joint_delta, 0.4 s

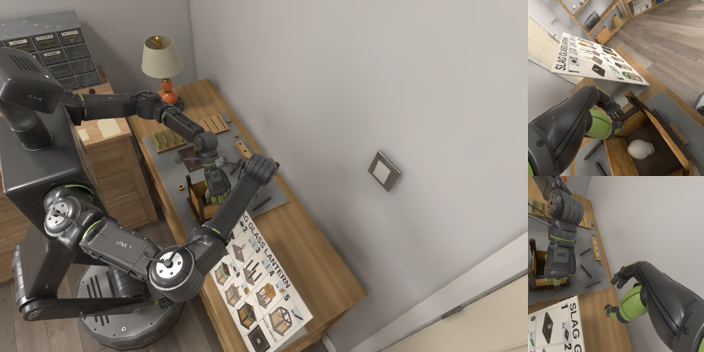R joints 114 59 -103 91 -65 62 159, 523 -262 343, 0 1 -100, 65 76 1, 41, tips 15 19 124, 24 75 126, 6 75 125, -10 41 66, -22 39 59. L joints 71 8 -81 81 87 -58 -27, 430 -137 142, 0 -1 -100, 7 100 -1, 6, tips 14 -34 125, 23 -56 125, 5 -55 126, -9 -40 60, -21 -38 54. Torso joints 431. Base. Camera 192 -756 1130, 36 51 -78, 86 -50 8

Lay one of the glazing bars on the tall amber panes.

R500500500500500500500501t500500500i500501500r500500500l501500499 L499500499500500500500512t501504500i500492500m501491500r500500502l500499502 B500500500
